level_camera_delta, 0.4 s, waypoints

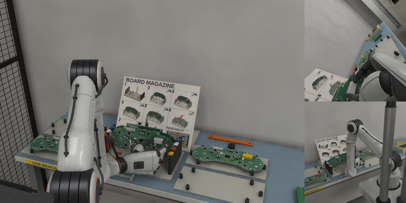R 12 823 1229, 37 8 93, 93 2 -37, 19, tips 21 38 177, 22 94 178, 9 64 89, -14 61 79, -31 60 72. Base. Camera 920, -1 45 89, 100 1 0

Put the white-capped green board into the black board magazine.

R499505500500500500485t505529492i503472491m500500500r500500500l501500500 B500500500
